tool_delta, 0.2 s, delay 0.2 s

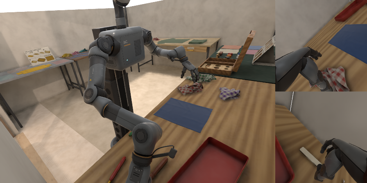R -40 523 219, 1 100 0, -45 0 -89, 23, tips 17 19 108, 26 73 109, 6 44 75, -13 40 67. L 346 455 982, -1 100 -1, -62 0 79, 96, tips 17 13 122, 29 -106 123, 6 -107 125, -18 -107 121. Base. Camera 1379, -5 47 88, 99 11 0

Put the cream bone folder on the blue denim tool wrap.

R520528505499500517499t500500500i500499500m500500501r500500501 L500500500
